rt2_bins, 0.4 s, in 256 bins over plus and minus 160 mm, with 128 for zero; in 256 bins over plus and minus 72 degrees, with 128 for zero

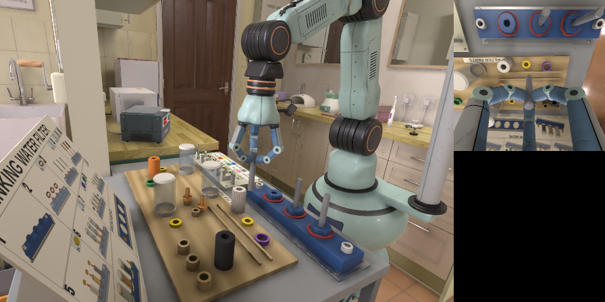R 388 43 184, 0 0 -100, 52 86 0, 9, tips 0 -13 132, 10 6 132, -11 6 132. Base. Camera 719 475 382, -49 -82 -31, -87 50 6

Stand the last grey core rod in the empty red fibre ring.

0 62 99 116 128 128 128 255 128 128 128 128 128 128 128 128 128 128 128 128
